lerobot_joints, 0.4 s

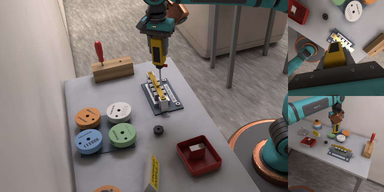R joints 37 -4 88 0 96 111, 497 -334 1114, 0 -1 -100, 52 -85 1, 42. Camera 1033 424 1672, -40 -66 -63, -81 57 -9
{"j1.pos": 37.3, "j2.pos": -3.8, "j3.pos": 87.7, "j4.pos": -0.4, "j5.pos": 95.8, "j6.pos": 111.1, "grip.pos": 38}

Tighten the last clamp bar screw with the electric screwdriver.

{"j1.pos": 35.7, "j2.pos": -4.7, "j3.pos": 90.7, "j4.pos": -0.1, "j5.pos": 93.6, "j6.pos": 114.0, "grip.pos": 29}
